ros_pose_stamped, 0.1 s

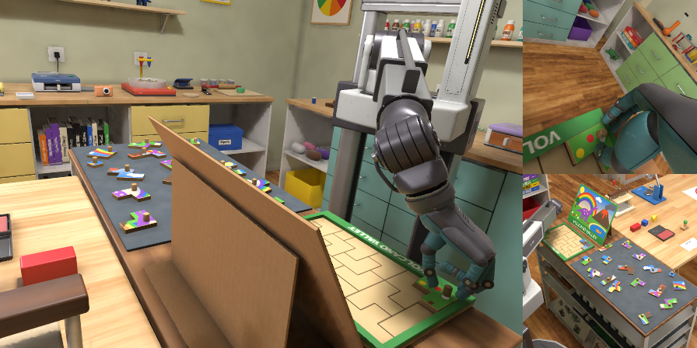R 633 356 37, 0 -4 -100, -23 97 -4, 25, tips 15 28 122, 24 70 123, 6 67 122, -8 31 78, -18 31 70. Base. Camera 1194 398 360, -76 -56 -34, -62 78 9
pose: {position: {x: 0.6329, y: 0.3563, z: 0.0366}, orientation: {x: 0.117, y: -0.993, z: 0.018, w: 0.001}}
gripper: {position: 0.0255}
thumb: {thumb_x: 0.0146, thumb_y: 0.0280, thumb_z: 0.1219}
index: {index_x: 0.0238, index_y: 0.0702, index_z: 0.1229}
middle: {middle_x: 0.0062, middle_y: 0.0666, middle_z: 0.1225}
ring: {ring_x: -0.0082, ring_y: 0.0314, ring_z: 0.0777}
little: {little_x: -0.0179, little_y: 0.0314, little_z: 0.0695}
base: {forward: 0.0000, left: 0.0000, turn_left: 0.000}

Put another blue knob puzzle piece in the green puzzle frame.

pose: {position: {x: 0.6341, y: 0.3490, z: 0.0603}, orientation: {x: 0.093, y: -0.996, z: 0.015, w: 0.003}}
gripper: {position: 0.0248}
thumb: {thumb_x: 0.0147, thumb_y: 0.0276, thumb_z: 0.1219}
index: {index_x: 0.0238, index_y: 0.0679, index_z: 0.1226}
middle: {middle_x: 0.0062, middle_y: 0.0672, middle_z: 0.1224}
ring: {ring_x: -0.0082, ring_y: 0.0311, ring_z: 0.0767}
little: {little_x: -0.0177, little_y: 0.0319, little_z: 0.0701}
base: {forward: 0.0002, left: -0.0001, turn_left: 0.000}
